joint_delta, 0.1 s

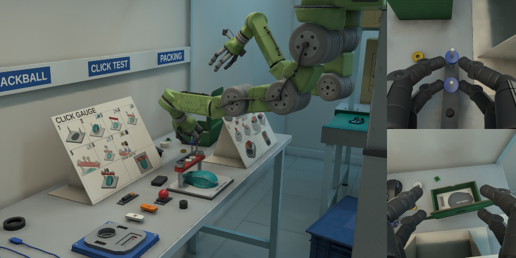R joints 22 -2 80 65 57 -127 125, 603 -352 365, 67 -6 -74, -9 -100 0, 74, tips 18 -45 146, 18 45 147, -18 45 147, -18 -45 147. L joints -14 25 41 22 71 -97 41, 606 -105 85, -2 -67 -74, -100 -2 4, 15, tips 19 16 146, 18 -16 147, -18 -18 147, -18 17 147. Torso joints 715. Base. Camera -142 1380 562, 43 -86 -25, -89 -45 1

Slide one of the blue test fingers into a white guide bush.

R500499501500500500500501t500500500i500500500m500499500r500500500 L502486540503511470530499t500500500i500500500m500502500r500497499 B500500500
